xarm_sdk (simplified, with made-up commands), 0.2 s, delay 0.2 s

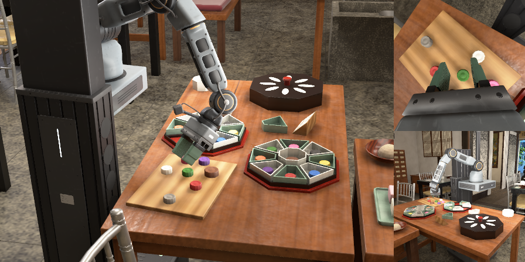R -167 -370 78, -56 44 -71, 62 78 -1, 45. Base. Camera -1519 -919 834, 85 32 -42, 34 -94 -2
arm.set_servo_cartesian([-166.8, -369.7, 77.7, -179.6, -45.1, 141.2])
arm.set_gripper_position(411)
base.move(0.0, 0.0, 0.0)

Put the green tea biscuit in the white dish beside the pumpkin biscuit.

arm.set_servo_cartesian([-161.3, -373.3, 68.9, -179.6, -45.1, 141.2])
